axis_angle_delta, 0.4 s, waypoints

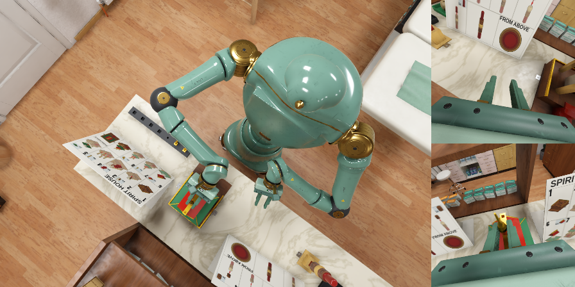R 564 -74 1142, 78 1 -62, 1 -100 0, 16. L 394 165 1004, 69 25 -68, 34 -94 0, 30. Base. Camera 449 -44 2166, -12 -10 -99, -61 79 0

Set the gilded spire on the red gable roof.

right position: 0.1 0.0 -0.9; rotation: 0.60 0.31 0.74 0.3; gripper: 0.0
left position: 0.0 0.0 0.0
base: 0.0 0.0 0.0
